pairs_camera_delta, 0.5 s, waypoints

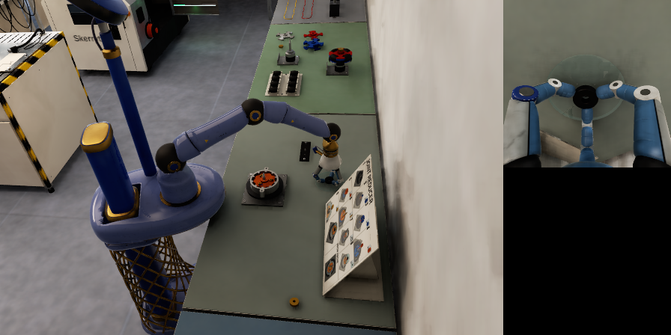R 329 57 1812, 10 76 64, 99 -14 2, 33, tips 0 -28 133, 20 12 133, -20 12 133. Base. Camera 1249, -9 -76 -65

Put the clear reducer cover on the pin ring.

position x=-5 y=-35 z=-30 grip=-18 thumb thumb_x=+0 thumb_y=+9 thumb_z=-5 index index_x=-16 index_y=-9 index_z=-8 middle middle_x=+15 middle_y=-8 middle_z=-8
